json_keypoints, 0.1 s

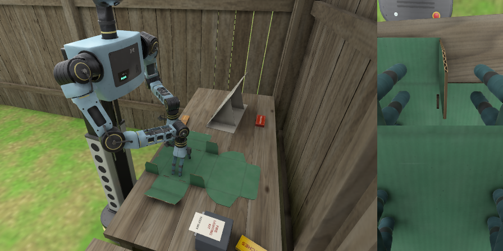R 361 -4 14, 0 0 -100, -3 100 0, 112, tips 19 -67 131, 19 68 131, -19 67 131, -19 -66 132. L 244 145 56, 0 1 -100, -3 100 1, 75, tips 19 46 131, 19 -46 131, -19 -46 131, -19 46 131. Base. Camera 715 -742 808, -32 76 -56, 92 39 -1
{"right": {"points": [360.0, -4.0, 134.2, 362.9, -70.0, 14.3, 358.3, 61.6, 14.0], "thumb": [18.7, -67.1, 130.6], "index": [18.6, 67.5, 130.6], "middle": [-18.6, 67.4, 130.8], "ring": [-18.6, -65.9, 131.6]}, "left": {"points": [244.1, 144.8, 176.4, 242.8, 193.1, 56.7, 245.5, 97.8, 56.2], "thumb": [18.5, 45.9, 131.1], "index": [18.6, -45.6, 131.3], "middle": [-18.6, -45.5, 131.1], "ring": [-18.6, 46.1, 131.4]}, "base": [0.0, 0.0, 0.000]}

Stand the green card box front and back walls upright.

{"right": {"points": [360.2, -5.7, 125.1, 361.6, -71.7, 5.2, 357.5, 60.0, 5.1], "thumb": [18.7, -63.0, 132.5], "index": [18.6, 68.7, 130.5], "middle": [-18.6, 66.4, 130.8], "ring": [-18.6, -69.5, 130.4]}, "left": {"points": [245.0, 144.9, 176.4, 243.5, 193.2, 56.7, 246.3, 97.7, 56.2], "thumb": [18.5, 45.8, 131.4], "index": [18.6, -46.0, 131.3], "middle": [-18.6, -46.2, 131.4], "ring": [-18.6, 45.9, 131.7]}}
